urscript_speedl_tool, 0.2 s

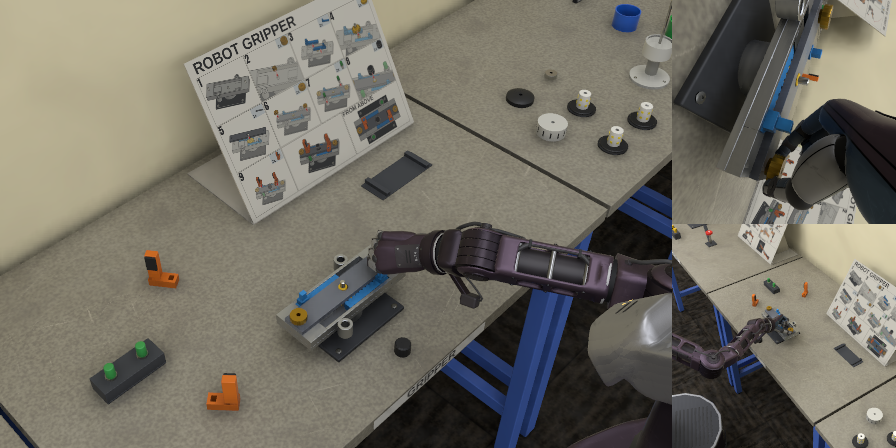R 79 973 935, -19 58 79, -97 0 -24, 11, tips 10 22 105, 14 54 104, 5 37 57, -8 34 51, -17 33 46. Base. Camera 1046, 0 70 72, 100 0 0

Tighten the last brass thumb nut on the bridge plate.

speedl(in_tool([0.000, 0.000, -0.001, 0.43, 0.00, 0.31]), a=5)
rq_move(255)
set_thumb([0.009, 0.007, 0.000])
set_index([0.000, 0.000, 0.000])
set_middle([0.000, 0.000, 0.000])
set_ring([0.000, 0.000, 0.000])
set_little([-0.002, 0.003, -0.006])
set_base([0.000, 0.000, 0.00])
